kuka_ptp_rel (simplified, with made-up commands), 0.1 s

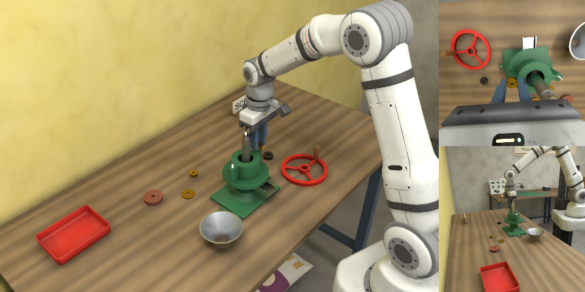R joints 84 24 105 0 52 167, 115 -503 980, 0 1 -100, 94 34 0, 24. Torso joints 481. Base. Camera 644 321 1709, -35 -72 -60, -88 46 -3

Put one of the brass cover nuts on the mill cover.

PTP_REL {A1 0.08, A2 0.10, A3 -0.05, A4 0.21, A5 0.01, A6 -0.17}
GRIP(33.8)
